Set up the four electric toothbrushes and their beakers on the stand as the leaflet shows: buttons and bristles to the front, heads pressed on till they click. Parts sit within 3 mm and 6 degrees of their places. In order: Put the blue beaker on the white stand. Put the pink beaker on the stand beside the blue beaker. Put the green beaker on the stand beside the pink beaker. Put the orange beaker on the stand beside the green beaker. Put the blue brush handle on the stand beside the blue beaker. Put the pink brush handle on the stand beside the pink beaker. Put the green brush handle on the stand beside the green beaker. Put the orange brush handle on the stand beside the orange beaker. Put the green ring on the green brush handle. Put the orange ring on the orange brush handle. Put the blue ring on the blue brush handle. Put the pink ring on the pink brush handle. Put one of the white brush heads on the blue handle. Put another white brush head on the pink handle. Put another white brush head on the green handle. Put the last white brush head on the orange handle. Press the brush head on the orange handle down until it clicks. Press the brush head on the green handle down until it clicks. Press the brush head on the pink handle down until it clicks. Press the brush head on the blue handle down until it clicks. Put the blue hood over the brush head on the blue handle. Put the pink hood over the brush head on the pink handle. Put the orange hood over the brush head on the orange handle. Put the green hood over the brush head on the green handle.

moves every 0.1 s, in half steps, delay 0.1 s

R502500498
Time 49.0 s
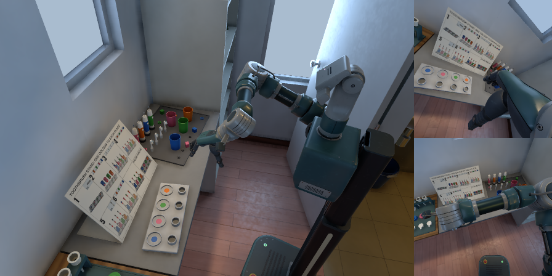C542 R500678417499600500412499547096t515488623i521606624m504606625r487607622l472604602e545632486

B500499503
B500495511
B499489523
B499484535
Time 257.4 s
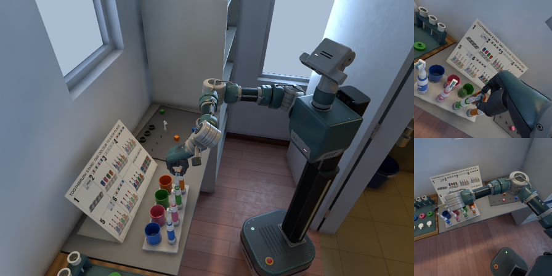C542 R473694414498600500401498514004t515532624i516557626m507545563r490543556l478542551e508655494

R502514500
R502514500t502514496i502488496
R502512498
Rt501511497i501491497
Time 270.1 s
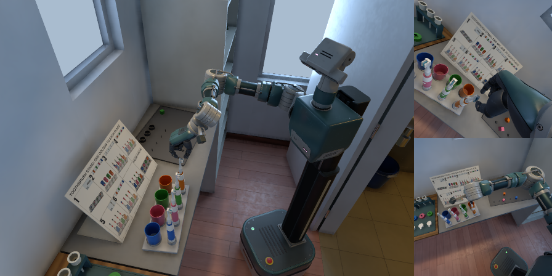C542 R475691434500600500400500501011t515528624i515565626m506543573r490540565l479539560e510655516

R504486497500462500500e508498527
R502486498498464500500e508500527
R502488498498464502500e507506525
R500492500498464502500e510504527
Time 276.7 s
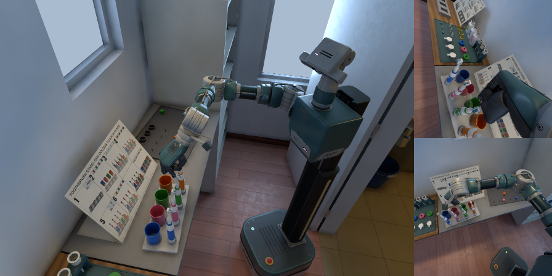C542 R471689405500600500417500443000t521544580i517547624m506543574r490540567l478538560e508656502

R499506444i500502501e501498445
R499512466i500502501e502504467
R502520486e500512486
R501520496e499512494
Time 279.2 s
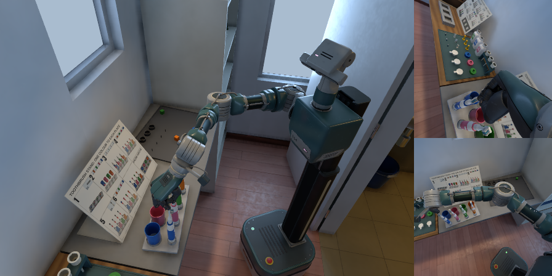C542 R468693375500600500417499444000t521544580i518543623m506543574r490540567l478538560e512657470

Ri499505502
hold
R504508501i499505502
R504500501i499507502e500492498
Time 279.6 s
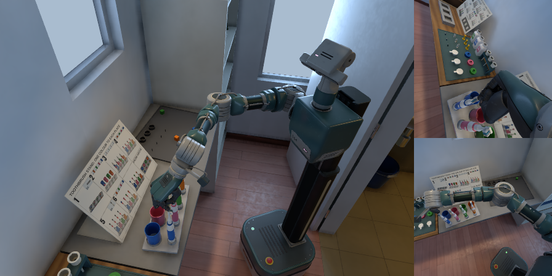C542 R468694375500600499417499444000t521544581i518544623m506543574r490540567l478538560e512657470

R504486499i499507502
R504472499
R505464505i499503501
R504466514i500501500
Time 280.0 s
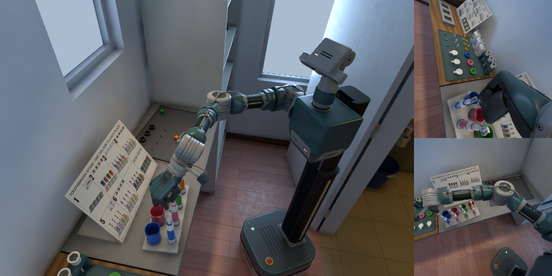C542 R468691376500600500417500444000t521544581i517548625m506543574r490540567l478538560e513655470

R502472518i500499500
R500480516
R502488512
R503494506
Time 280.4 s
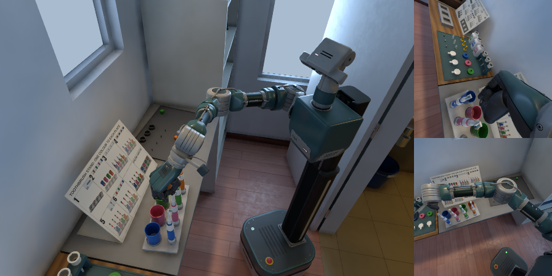C542 R468686379500600500417500444000t521544581i517548625m506543574r490540567l478538560e512652472

R504496501
hold
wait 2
Rt500500502i500503501
Rt499498518i498517504
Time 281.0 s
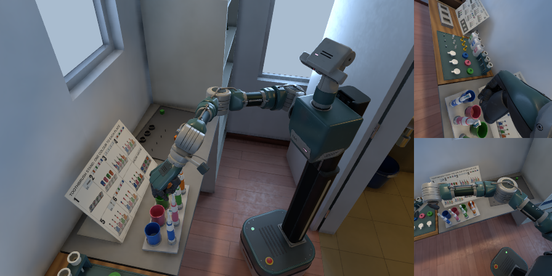C542 R468685379500600500417500444000t521544581i517549625m506543574r490540567l478538560e512652473

Rt496481538i497537504
Rt495458540i498545500l501501500
Rt495449522i500539495
Rt498465505
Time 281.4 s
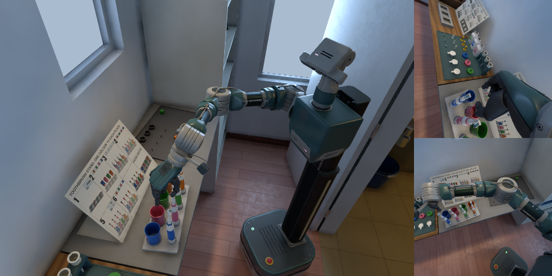C542 R468685379500600500417500444036t517515624i515589628m506543574r490540567l478539560e512652473

Rt499483498
Rt500493498
Rt500496499
hold
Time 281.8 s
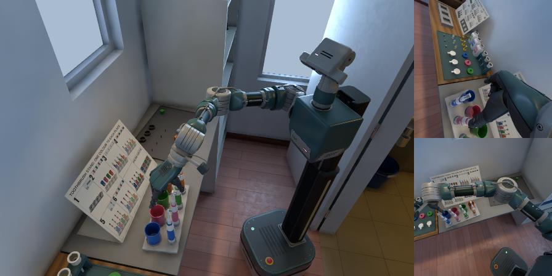C542 R468685379500600500417500444068t515489623i515601625m506543574r490540567l479539560e512652473

hold
hold
R503480504t500503501i500498500
R504464512t500508501i500492500
R506458533498498500500t500511501i500490500
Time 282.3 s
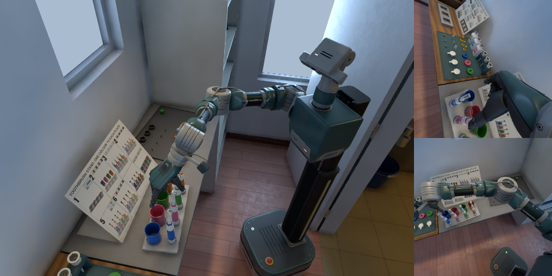C542 R468683380500600500417500444067t515489623i515598626m506543574r490540567l479539560e512651473

R509470555t500512500
R511488581500498500500t500512500i500492499e485498583
R513506597t500513500i500489500e487504601
R514524605502498500500t500514500i500488500
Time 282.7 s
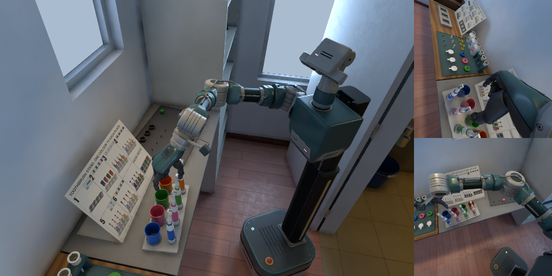C542 R469678392500600499418499443045t515505624i515587625m506543574r490540567l479539560e510649484

R514534605t500512500i500488500
R514540603t500510500i500494500
R514542603500498498500t500508500i500495500
R516542603500496498500t500502500i500496500
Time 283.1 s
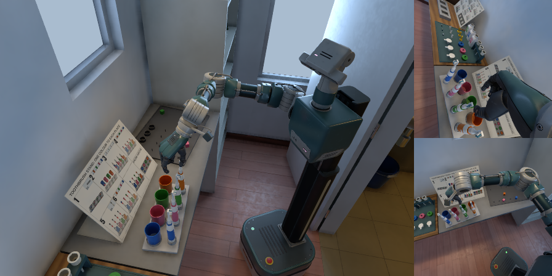C542 R471685414499600500419499442024t515519624i515574625m506543574r490540567l479539560e509654506

R516544605502496500500t500502500e526528605
R514542603502496500500t500502499i500496499r500500499l500500499e534522604
R514542603t500501500i500499500l501500500e539522598
R514542603t500502500i500497500e547524597
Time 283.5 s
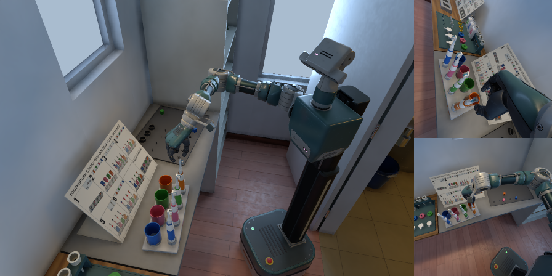C542 R473694436499600500420499440019t515523624i516570625m506543574r491540566l478539559e513659528

R513540601500496500500t500506499i500493499m500500498r500500498l500500498e555520596
R513542601t499500500i500501500m500501500r499500500l499500500
R514542603i499503500l500500501
R514542603502498498500t500497501r500500501
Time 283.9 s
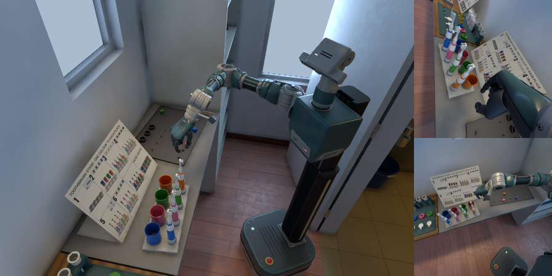C542 R475703457499600500421499438016t515525624i516568625m506544573r490540565l478539559e524664548

R514540603502496500500m500500501
R513540601500496500500
R514540603
R514540603500498500500
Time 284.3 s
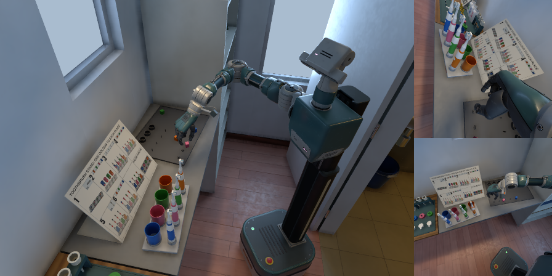C542 R477711479500600500423500437019t515523624i515571625m506544574r490540566l479539560e539666563

R514540603
R513542601500498500500
R513542601500496500500
R514540603
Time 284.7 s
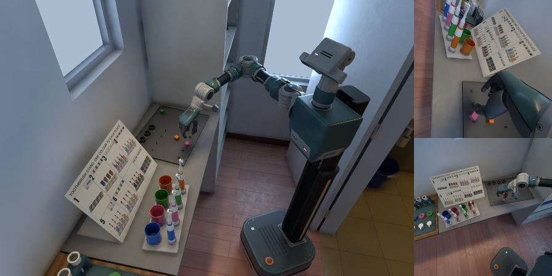C542 R479720500500600500424500435019t515523625i515571625m506544574r490540566l479539560e555664573

R512540603500498500500
R513540601
R513540599500498500500
R512536591
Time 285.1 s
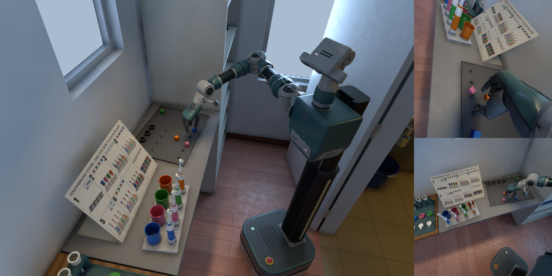C542 R481729522500600500425500434019t515523625i515571625m506544574r490540566l479539560e567661578

R509532580502498500500
R508530563502498500500
R507528550
R506524533
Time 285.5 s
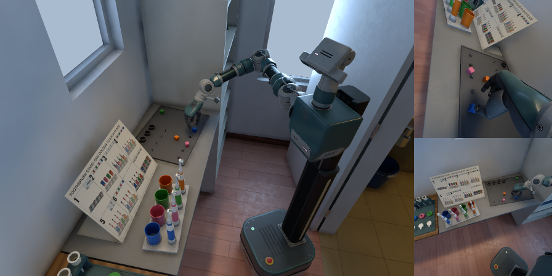C542 R483736538500600500426500433019t515523625i515571625m506544574r490540566l479539560e573659580

R505518520
R503512508
R502506500
hold
